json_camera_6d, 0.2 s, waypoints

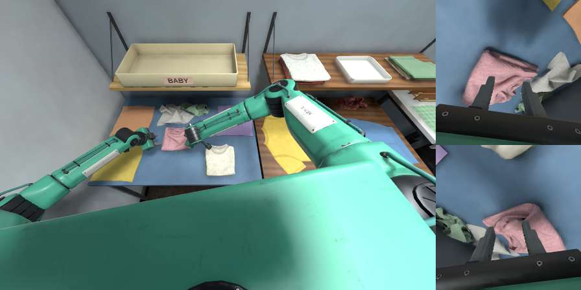R -148 -39 844, -21 3 98, -40 91 -12, 45. L -350 -30 836, 21 1 98, -41 -91 10, 45. Base. Camera 807, 0 -50 -87
{"right": {"position": [-0.148, -0.039, 0.844], "rotation": [0.890, 0.419, 0.180, -0.404, 0.907, -0.117], "gripper": 0.045}, "left": {"position": [-0.350, -0.030, 0.836], "rotation": [-0.888, 0.421, 0.186, -0.410, -0.907, 0.097], "gripper": 0.045}, "base": [0.000, 0.000, 0.000]}

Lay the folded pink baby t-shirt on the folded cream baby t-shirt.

{"right": {"position": [-0.173, -0.010, 0.844], "rotation": [0.945, 0.216, 0.244, -0.235, 0.971, 0.051], "gripper": 0.045}, "left": {"position": [-0.330, 0.001, 0.835], "rotation": [-0.944, 0.218, 0.246, -0.242, -0.968, -0.071], "gripper": 0.045}, "base": [0.000, 0.000, 0.000]}
